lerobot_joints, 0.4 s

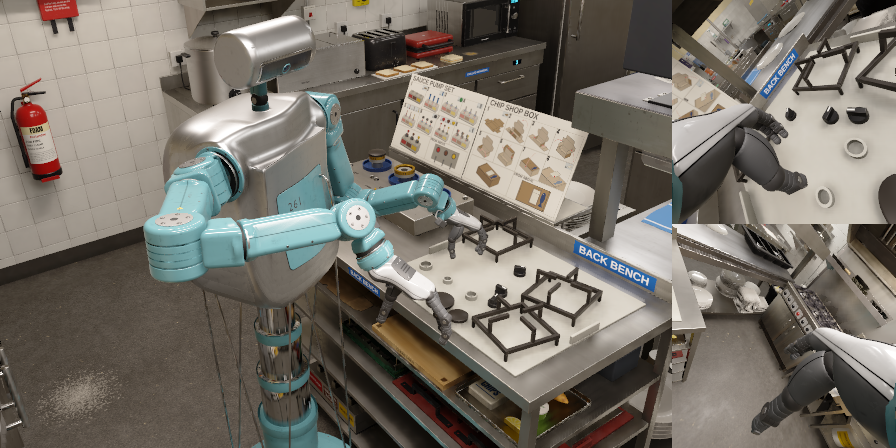R joints 106 63 -104 115 -115 65 -121, 491 -283 319, 0 0 -100, 100 0 0, 96, tips 15 -12 123, 21 106 124, 4 106 125. L joints 0 16 -2 118 -10 -90 45, 404 346 102, 1 0 -100, -75 -66 -1, 61, tips 15 -9 124, 21 -85 125, 4 -85 125. Torso joints 492. Base. Camera 817 -1127 1006, -43 77 -47, 89 46 -5
{"right_j1.pos": 106.4, "right_j2.pos": 62.6, "right_j3.pos": -104.0, "right_j4.pos": 114.5, "right_j5.pos": -115.2, "right_j6.pos": 64.7, "right_j7.pos": -121.1, "right_grip.pos": 100, "right_thumb_x.pos": 15.0, "right_thumb_y.pos": -12.0, "right_thumb_z.pos": 123.1, "right_index_x.pos": 21.2, "right_index_y.pos": 105.6, "right_index_z.pos": 124.3, "right_middle_x.pos": 4.1, "right_middle_y.pos": 106.3, "right_middle_z.pos": 125.3, "left_j1.pos": 0.5, "left_j2.pos": 16.0, "left_j3.pos": -1.5, "left_j4.pos": 118.0, "left_j5.pos": -10.4, "left_j6.pos": -89.7, "left_j7.pos": 44.8, "left_grip.pos": 64, "left_thumb_x.pos": 14.5, "left_thumb_y.pos": -8.8, "left_thumb_z.pos": 124.4, "left_index_x.pos": 21.3, "left_index_y.pos": -85.3, "left_index_z.pos": 125.3, "left_middle_x.pos": 3.7, "left_middle_y.pos": -85.2, "left_middle_z.pos": 125.2, "t1.pos": 492.0, "forward.pos": 0.0, "left.pos": 0.0, "turn_left.pos": 0.0}

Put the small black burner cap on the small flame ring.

{"right_j1.pos": 106.4, "right_j2.pos": 62.6, "right_j3.pos": -104.0, "right_j4.pos": 114.5, "right_j5.pos": -115.2, "right_j6.pos": 64.8, "right_j7.pos": -121.0, "right_grip.pos": 100, "right_thumb_x.pos": 15.0, "right_thumb_y.pos": -12.0, "right_thumb_z.pos": 123.1, "right_index_x.pos": 21.2, "right_index_y.pos": 105.6, "right_index_z.pos": 124.3, "right_middle_x.pos": 4.0, "right_middle_y.pos": 106.3, "right_middle_z.pos": 125.3, "left_j1.pos": 5.9, "left_j2.pos": 12.3, "left_j3.pos": -16.9, "left_j4.pos": 111.1, "left_j5.pos": -15.7, "left_j6.pos": -88.3, "left_j7.pos": 51.0, "left_grip.pos": 64, "left_thumb_x.pos": 14.6, "left_thumb_y.pos": -8.5, "left_thumb_z.pos": 124.4, "left_index_x.pos": 21.2, "left_index_y.pos": -85.5, "left_index_z.pos": 125.3, "left_middle_x.pos": 3.8, "left_middle_y.pos": -85.4, "left_middle_z.pos": 125.3, "t1.pos": 491.8, "forward.pos": 0.0, "left.pos": 0.0, "turn_left.pos": 0.0}
